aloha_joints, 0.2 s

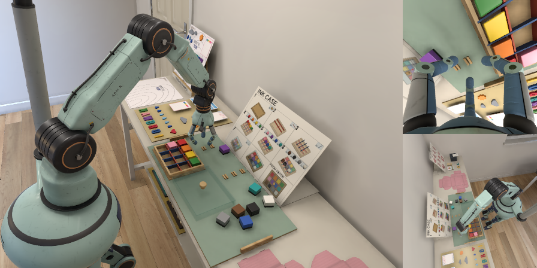R joints -21 40 95 -6 38 -94, 491 185 70, 2 -2 -100, -49 87 -3, 51, tips 0 -33 147, 29 17 146, -29 17 147. Torso joints 290. Base. Camera 12 -705 836, 38 71 -59, 90 -44 4
[-0.360, 0.697, 1.659, -0.109, 0.667, -1.638, 0.36, 0.000, -0.033, 0.147, 0.029, 0.017, 0.146, -0.029, 0.017, 0.147, 0.290, 0.000, 0.000, 0.000]

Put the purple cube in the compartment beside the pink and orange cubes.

[-0.282, 0.780, 1.472, -0.060, 0.767, -1.635, 0.36, 0.000, -0.034, 0.147, 0.029, 0.017, 0.146, -0.029, 0.017, 0.146, 0.290, 0.000, 0.000, 0.000]
